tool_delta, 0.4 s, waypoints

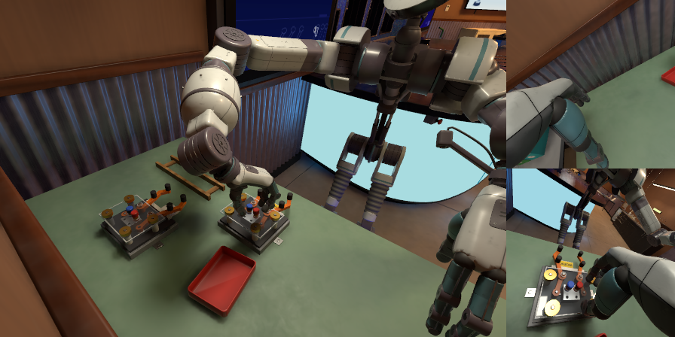R 20 482 520, 5 100 3, 92 -5 39, 41, tips 22 26 153, 33 88 154, 9 88 154. L 311 359 222, -1 100 0, 55 1 84, 119, tips 21 14 152, 30 -130 154, 6 -130 154. Base. Camera 600, 2 56 83, 100 -4 0

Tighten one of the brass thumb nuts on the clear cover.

R471494504499500505498t499502500i500500500m500500500 L500500500i500500500m500500500 B500500500
